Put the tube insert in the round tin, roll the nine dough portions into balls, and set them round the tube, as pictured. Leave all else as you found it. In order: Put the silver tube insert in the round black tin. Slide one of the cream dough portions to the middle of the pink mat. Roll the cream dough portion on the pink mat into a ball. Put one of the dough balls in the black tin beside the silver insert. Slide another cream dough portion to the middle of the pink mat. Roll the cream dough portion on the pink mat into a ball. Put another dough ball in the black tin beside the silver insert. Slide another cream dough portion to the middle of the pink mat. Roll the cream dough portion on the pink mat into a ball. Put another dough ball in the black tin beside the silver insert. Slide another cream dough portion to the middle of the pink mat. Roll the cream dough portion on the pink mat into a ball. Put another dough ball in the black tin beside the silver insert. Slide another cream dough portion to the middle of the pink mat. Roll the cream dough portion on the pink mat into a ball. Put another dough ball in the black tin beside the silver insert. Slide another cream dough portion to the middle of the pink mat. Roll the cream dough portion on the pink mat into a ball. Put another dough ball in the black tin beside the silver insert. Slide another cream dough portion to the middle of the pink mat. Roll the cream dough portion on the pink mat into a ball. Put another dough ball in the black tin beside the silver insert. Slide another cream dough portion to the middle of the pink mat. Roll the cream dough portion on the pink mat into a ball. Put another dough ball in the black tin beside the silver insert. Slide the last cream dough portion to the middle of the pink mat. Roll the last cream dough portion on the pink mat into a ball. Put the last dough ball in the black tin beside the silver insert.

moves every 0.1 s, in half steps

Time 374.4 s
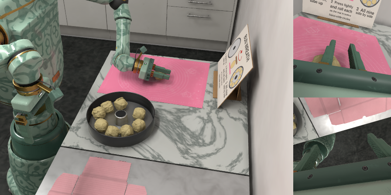C540 R426667421501600500475500403110e354605412 L521730567596521484484500401030e464671630

L402490521e470516539
L418494554e465502557
L455496581e466482564
L493500593e471466562
L539502582e486460542
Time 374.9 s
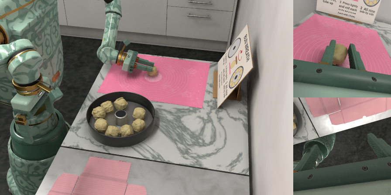C540 R426666421501600500475500403110e354605412 L505728582596521484484500401030e456668644

L573506557
L593510522
L593512485
L577510448e542508437
L551510422
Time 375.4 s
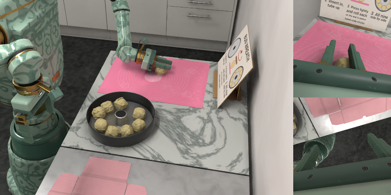C540 R426666421501600500475500403110e354605412 L527731585597521484484499401030e461665639

L507502407
L463496413
L426490438
L406490471e485524504
L402490510e475516528
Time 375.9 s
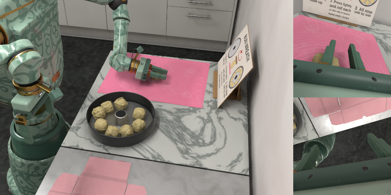C540 R426667421501600500475500403110e354605412 L517730567596521484484500401030e463672631

L411492545e465506550
L440496574e464488563
L479500591e470472565
L524502586e483462549
L562502568
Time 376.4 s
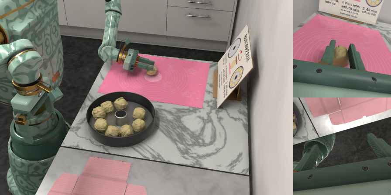C540 R426666421501600500475500403110e354605412 L507729585596521484484500401030e456667646

L588506533
L596510500
L585510460
L563510429e541516430
L518504412e532520431
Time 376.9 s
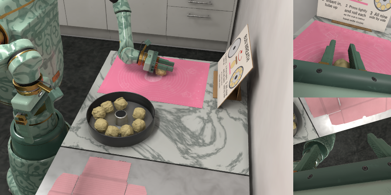C540 R426666421501600500475500403110e354605412 L528731584597521484484499401030e463666637

L476498409e516526446
L440494433e499526476
L422492464e489524500
L431492488
L454492502
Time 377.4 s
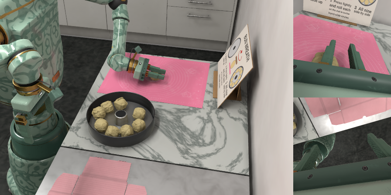C540 R426667421501600500475500403110e354605412 L516730567596521484484500401030e463671631

L477476503
L484462502
L454470496
L423486493
L441496495e487520501
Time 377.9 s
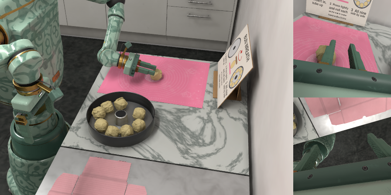C540 R426666421501600500475500403110e354605412 L505724567596522484484500401030e459673636

hold
L498500499
hold
hold
hold
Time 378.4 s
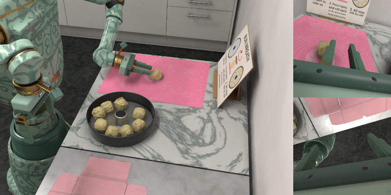C540 R426666421501600500475500403110e354605412 L502724567597521484484500401030e459673635

L498500499
hold
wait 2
L537508509
L576516520
L592516524
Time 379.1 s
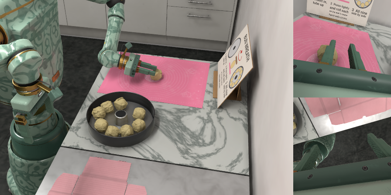C540 R426666421501600500475500403110e354605412 L510725568597521484484500401030e461671635

L585518521e521476487
L551526513
L514530502
L493518482
L480498461
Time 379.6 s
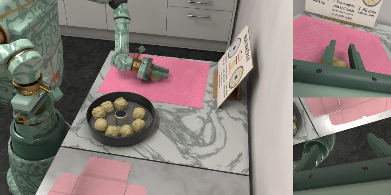C540 R426666421501600500475500403110e354605412 L521731570597521484484500401030e463671631

L448492454
L420492459
L404492490e478528510
L405492525e471518531
L428498563
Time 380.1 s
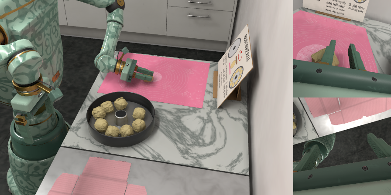C540 R426667421501600500475500403110e354605412 L501729564596521484484500401030e459677632

L459504587
L505502591
L545498582
L580502552e513456516
L595510517e529472484
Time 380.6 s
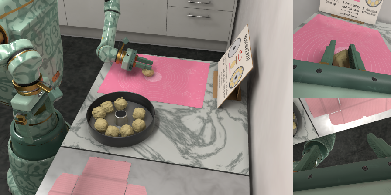C540 R426666421501600500475500403110e354605412 L506729584597521484484499401030e455667645

L591510476e536494457
L576508445e539508440
L541506420e534520432
L501502407
L456496420
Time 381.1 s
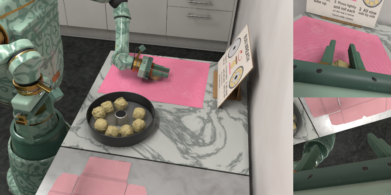C540 R426667421501600500475500403110e354605412 L522731569597521484484500401030e464670630

L420492442
L404490481
L402490517e470522529
L418494554e468504549
L446498581e468486565
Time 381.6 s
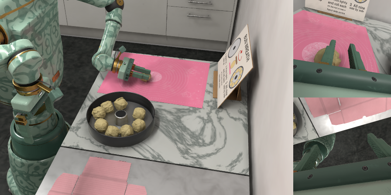C540 R426666421501600500475500403110e354605412 L499729567596521484484500401030e458676634

L491500592e477466564
L535500587e488452554
L572504561e504456526
L592508529e519472495
L594510488e532490466
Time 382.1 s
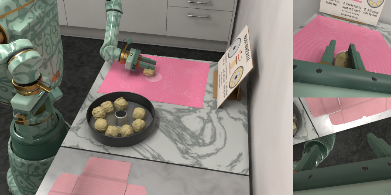C540 R426666421501600500475500403110e354605412 L507729585597521484484500401030e457666644

L583510453e537504444
L552508424e534518432
L513504408e525528432
L465498413e510534450
L429492433e495536472
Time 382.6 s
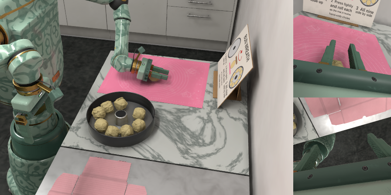C540 R426667421501600500475500403110e354605412 L519731566597521484484500401030e464671629

L406490471e480532500
L399488507e470526524
L413492546e466514549
L436496573e466494564
L482498588e474470565
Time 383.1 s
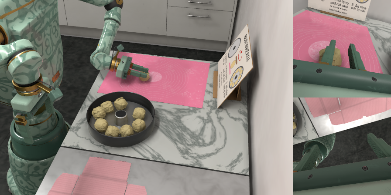C540 R426667421501600500475500403110e354605412 L497728570596521484484500401030e457675637

L523500588e485454556
L558504564e500458530
L576506535
L565506510
L542500498
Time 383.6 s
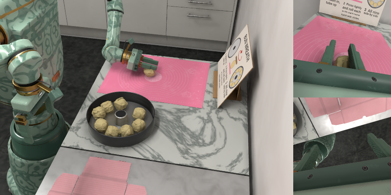C540 R426667421501600500475500403110e354605412 L511730584597521484484499401030e457666643

L519482497
L500466496
L471470477
L442486458e502522486
L431494449e502536475
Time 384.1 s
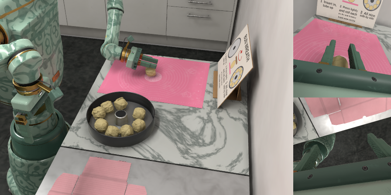C540 R426666421501600500475500403110e354605412 L507724579596521484484500401030e458666643

L434496450
L459496469
hold
hold
hold
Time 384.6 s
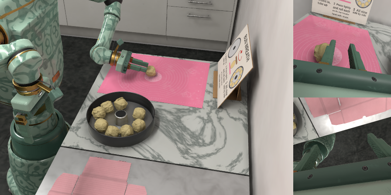C540 R426666421501600500475500403110e354605412 L498724572597521484484500401030e457672640

hold
hold
L517506531
L532512557
L525522543
L509530519
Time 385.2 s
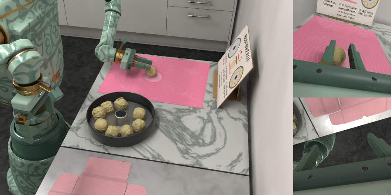C540 R426666421501600500475500403110e354605412 L503726580597521484484500401030e456669644

L508518523e499496502
L518500538
L549498547
L577506544e498480514
L590510513
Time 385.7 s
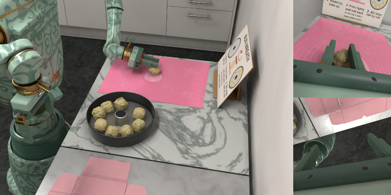C540 R426666421501600500475500403110e354605412 L513729589597520484484499401030e456664647

L590512478
L572512439
L541512415
L493502410e523526440
L453490417e511524459
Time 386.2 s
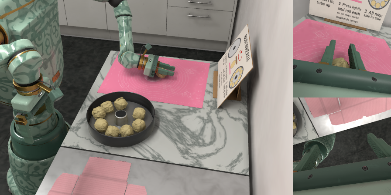C540 R426667421501600500475500403110e354605412 L528731574597521484484500401030e463669633

L421488446e493526486
L402490480e479526513
L404490520e469516537
L418490554e464502554
L453494580e466480564
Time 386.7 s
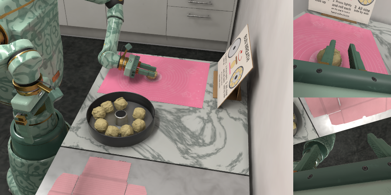C540 R426666421501600500475500403110e354605412 L505728572596521484484500401030e458673638

L489500591e471466562
L534502582e486460544
L572504561
L592508524
L594512488
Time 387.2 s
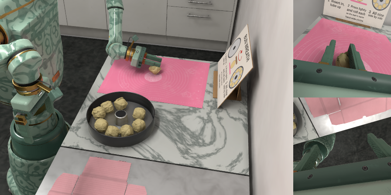C540 R426666421501600500475500403110e354605412 L517729590597520484484499401030e456664646

L580512451e541510439
L555510423e541518429
L508502410e527524437
L465494413e513528455
L432490440e497526481
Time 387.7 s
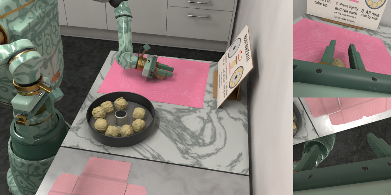C540 R426667421501600500475500403110e354605412 L526730571597521484484500401030e464669632

L419492470
L433494495
L454492506
L476478505
L484466502
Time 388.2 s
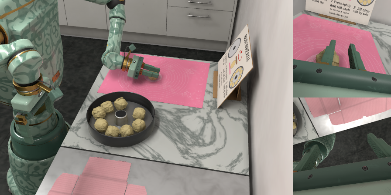C540 R426666421501600500475500403110e354605412 L511728568596521484484500401030e460672635

L457472495
L426488490e483522504
L444496493
hold
hold
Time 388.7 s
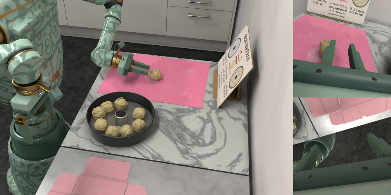C540 R426666421501600500475500403110e354605412 L500724567596521484484500401030e458675636

L500500500
L504500502
L540506508
L578514516
L594518519
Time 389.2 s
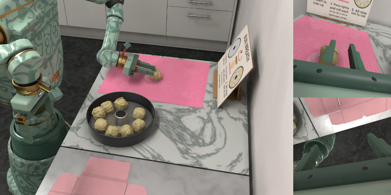C540 R426666421501600500475500403110e354605412 L509725568597521484484500401030e460672636

L591520517e524476484
L554524510e517492481
L515526500e505508483
L491514481
L478498460
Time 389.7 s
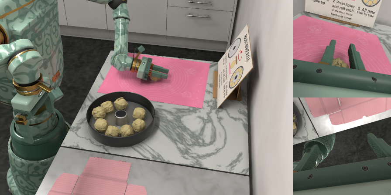C540 R426666421501600500475500403110e354605412 L521731569597521484484500401030e463671631

L449492452
L420492459
L405490492e477528512
L405490529e470518535
L429496565e465500557
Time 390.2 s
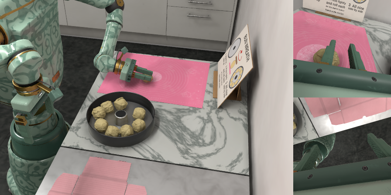C540 R426667421501600500475500403110e354605412 L501728564596521484484500401030e458677633

L460502587e467478566
L508502593e480458561
L552500581e493450547
L584504549e511460515
L597508513e527476483
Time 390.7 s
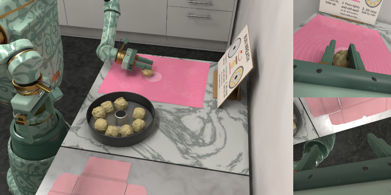C540 R426666421501600500475500403110e354605412 L504728584597521484484500401030e455668645

L591510471e537496455
L574508438
L536504415
L492500407
L447496421
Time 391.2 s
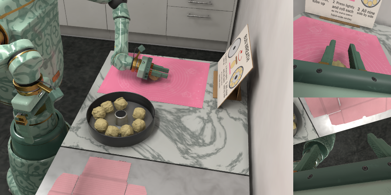C540 R426667421501600500475500403110e354605412 L521730568597521484484500401030e463671631

L415492449e491534481
L402490491e479528508
L404490526e468520534
L424496561e463502556
L455500585e467482566
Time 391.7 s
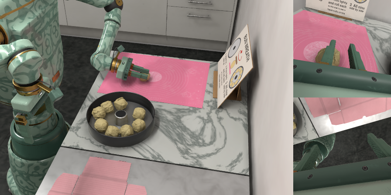C540 R426666421501600500475500403110e354605412 L498728568596521484484500401030e457677636

L505500591e480460563
L547498583e492448549
L579502554e509456519
L595508517e524476489
L593510475e535496458
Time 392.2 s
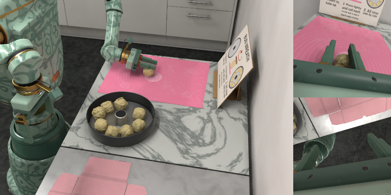C540 R426666421501600500475500403110e354605412 L511729584597520484484499401030e457667644

L576510443e539508440
L539504419e531522433
L496500407e521530435
L451494420
L418492448
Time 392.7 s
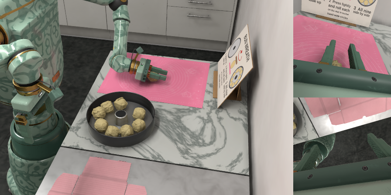C540 R426667421501600500475500403110e354605412 L519730566597521484484500401030e463672629

L408490487
L413490520
L436494532e478508532
L463494530
L484480517
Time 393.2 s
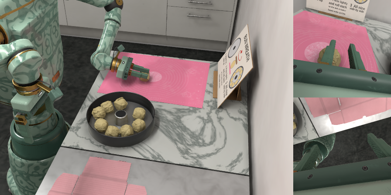C540 R426666421501600500475500403110e354605412 L499728567596521484484500401030e458677635

L489470504
L469478487
L447492477
L458500482
hold
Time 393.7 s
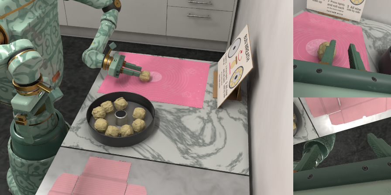C540 R426667421501600500475500403110e354605412 L490724564596521484484500401030e455680635

hold
hold
hold
hold
L500500500500500500540
L500500500500500500540
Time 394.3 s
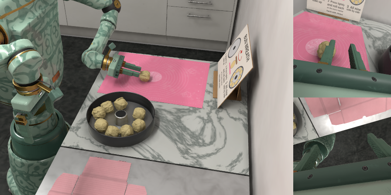C540 R426666421501600500475500403110e354605412 L490724564597521484484500401032e455680635

L500498500500500500540
L498498499500500500515
hold
hold
L505502504501500507500
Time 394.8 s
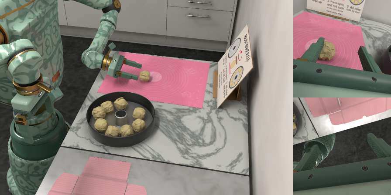C540 R426667421501600500475500403110e354605412 L490724564596522484484500401078e455680635

L514504513504500521500
L520504519506500533500e519448521
L517504520506500537500
L516504520506500537500
L516506518507500535500
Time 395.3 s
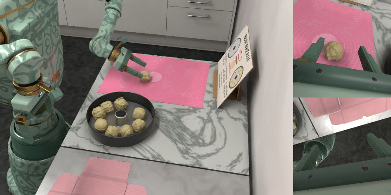C540 R426667421501600500475500403110e354605412 L495725569585551486484500401078e459668640

L515510515507500535500
L510514513506500537500
L507520509506500537500
L504524506507500535500
L502528505507500535500
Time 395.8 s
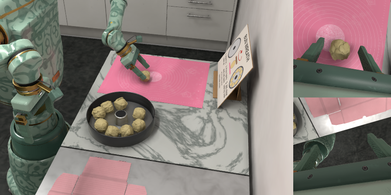C540 R426666421501600500475500403110e354605412 L497731571563577490484500401078e461659643

L501530503506500537500e518476484
L500530500506500537500e519478480
L498530499505500535500e518484479
L497522501504498526500
hold
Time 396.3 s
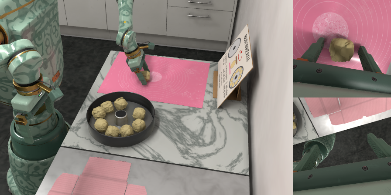C540 R426667421501600500475500403110e354605412 L497738571539592494485500401078e466654638

L500500500501500503500
hold
hold
L499498502500500500462
hold
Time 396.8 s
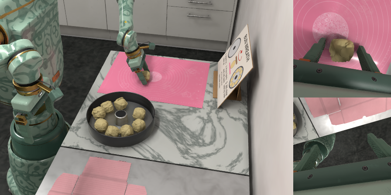C540 R426667421501600500475500403110e354605412 L497738571538592494484500401057e466654638

hold
hold
L499486493
L496462483500502500500
L492440464500506500500
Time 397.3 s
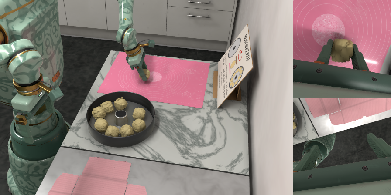C540 R426666421501600500475500403110e354605412 L497732569538592493483500401041e466652638

L486428442500508500500
L483436423500508500497
L481454407500508500490
L479472397500510500504
L476486394500510500508
